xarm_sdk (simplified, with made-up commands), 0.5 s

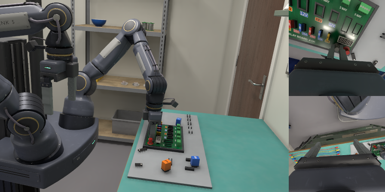R 220 -261 282, 0 0 -100, 0 100 0, 110. L 415 119 39, 0 0 -100, 35 -94 0, 15. Base. Camera 571 -861 526, -19 93 -30, 97 22 7
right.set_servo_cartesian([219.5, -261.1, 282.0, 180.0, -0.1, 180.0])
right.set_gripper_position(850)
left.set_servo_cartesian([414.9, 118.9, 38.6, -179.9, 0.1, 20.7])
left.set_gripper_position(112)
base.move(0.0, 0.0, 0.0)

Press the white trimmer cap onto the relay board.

right.set_servo_cartesian([219.6, -261.0, 282.1, 180.1, 0.0, 180.0])
left.set_servo_cartesian([414.7, 119.3, 40.4, -180.0, 0.1, 20.7])
left.set_gripper_position(232)
base.move(-0.1, 0.1, 0.0)
